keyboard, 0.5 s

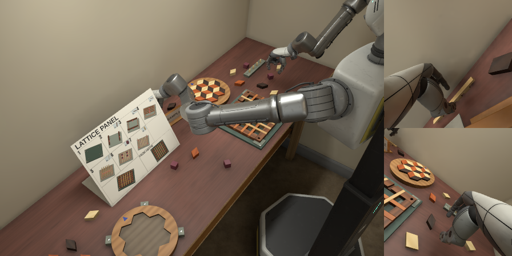R 409 1042 1440, -4 100 3, -79 -5 61, 25, tips 14 22 134, 17 79 135, 7 47 80, -11 43 71. L -223 1108 1198, -29 91 -29, 78 5 -63, 20, tips 14 -25 134, 17 -77 135, 7 -47 80, -11 -43 71. Base. Camera 1966, -1 71 70, 100 2 0

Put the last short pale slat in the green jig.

L> a9 f16 s6 x6 thumb 1 -5 0 index 0 3 0
